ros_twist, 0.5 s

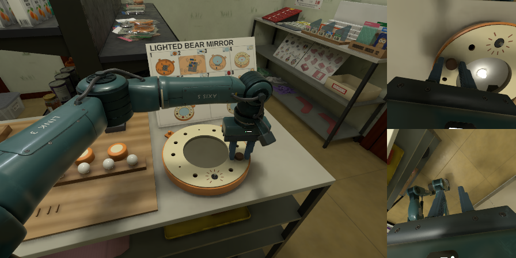R 316 -316 157, 0 0 -100, -6 -100 0, 30. L 507 10 51, -1 0 -100, -34 94 0, 34. Base. Head 17 39. Camera 111 25 449, 74 23 -63, 30 -96 0

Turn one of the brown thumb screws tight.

right_twist: {linear: {x: 0.000, y: 0.000, z: 0.000}, angular: {x: 0.00, y: 0.00, z: 0.00}}
right_gripper: {position: 0.030}
left_twist: {linear: {x: 0.000, y: 0.000, z: -0.001}, angular: {x: 0.01, y: 0.00, z: 0.92}}
left_gripper: {position: 0.018}
cmd_vel: {linear: {x: 0.000, y: 0.000}, angular: {z: 0.000}}
head: {pan: 0.00, tilt: 0.00}
